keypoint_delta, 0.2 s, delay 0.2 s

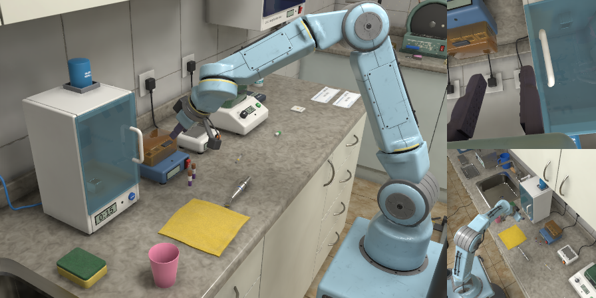R -103 482 979, -53 80 29, -49 -1 -87, 38. Base. Camera 724, 1 47 88, 100 -3 0

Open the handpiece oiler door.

R444550479481481511481481511 B500500500
